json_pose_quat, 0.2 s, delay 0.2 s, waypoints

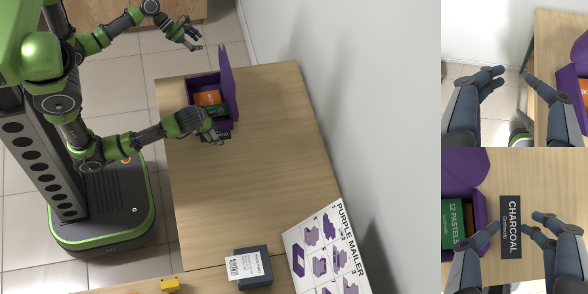R 517 -181 888, 44 -13 -89, -3 -99 13, 41, tips 0 -32 147, 12 36 147, -12 16 148. L 547 251 881, 74 -2 -67, -2 -100 0, 33, tips 0 26 146, 12 -24 146, -12 -24 146. Base. Camera 285 -1038 2434, 13 46 -88, 97 -24 2
{"right": {"position": [0.517, -0.181, 0.888], "rotation": [0.066, 0.972, 0.002, 0.227], "gripper": 0.041, "thumb": [0.000, -0.032, 0.147], "index": [0.012, 0.036, 0.147], "middle": [-0.012, 0.016, 0.148]}, "left": {"position": [0.547, 0.251, 0.881], "rotation": [0.005, 0.914, -0.010, 0.406], "gripper": 0.033, "thumb": [0.000, 0.026, 0.146], "index": [0.012, -0.024, 0.146], "middle": [-0.012, -0.024, 0.146]}, "base": [0.000, 0.000, 0.000]}

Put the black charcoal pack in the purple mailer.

{"right": {"position": [0.528, -0.049, 0.889], "rotation": [0.064, 0.972, -0.010, 0.227], "gripper": 0.026, "thumb": [0.000, -0.028, 0.147], "middle": [-0.012, 0.012, 0.147]}, "left": {"position": [0.548, 0.251, 0.881], "rotation": [0.005, 0.915, -0.010, 0.403], "index": [0.012, -0.025, 0.147]}}
